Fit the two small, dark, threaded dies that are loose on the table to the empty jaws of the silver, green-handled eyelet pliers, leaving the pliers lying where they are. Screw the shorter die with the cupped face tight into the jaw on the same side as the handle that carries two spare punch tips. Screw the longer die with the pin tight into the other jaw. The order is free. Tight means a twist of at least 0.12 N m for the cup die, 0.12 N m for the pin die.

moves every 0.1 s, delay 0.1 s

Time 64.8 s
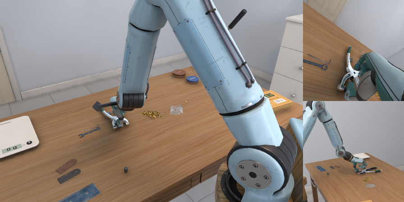C531 R465642454492598521463478590022t517521607i517572608m506544574r490540566l478539559e509512389

R501509498
R501508499
R500506501
R499505504
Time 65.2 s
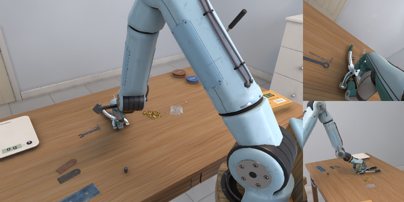C531 R465644454492598520464478590021t517522605i517572608m506544574r490540566l478539559e508513390

R498504506
R498504507t500498502
R498504506
R498504506t500498503
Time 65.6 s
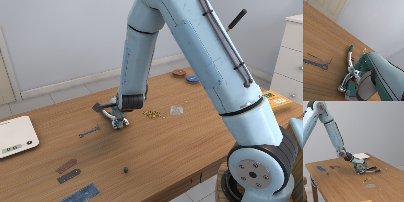C531 R464644456492598520464479591021t517522605i517572608m506544574r490540566l478539559e508513391

R499502504
R500500502
R501496500
R502493498
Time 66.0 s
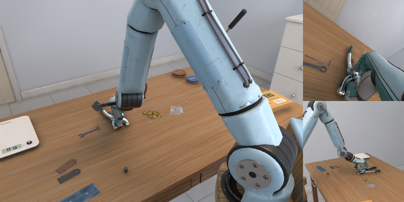C531 R464644457492598519463479591022t517521607i517572608m506544574r490540566l478539559e507514391

R503492495
R503492493
R503494493t500501499
hold
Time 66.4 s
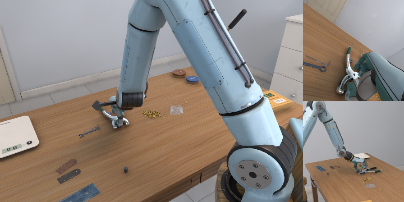C531 R464642456492598520463478590023t517520608i517572608m506544574r490540566l478539559e508512390

Rt500501499
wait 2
R501500498
R502502496501499501500
R502505495
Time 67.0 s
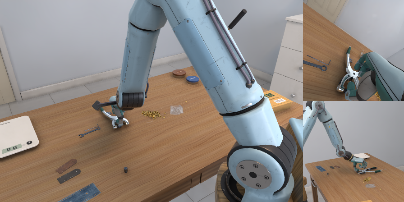C531 R465642455492598521463478590022t517521607i517572608m506544574r490540566l478539559e509512389

R501508497
R500509498500500500500
R500508499
R500505501
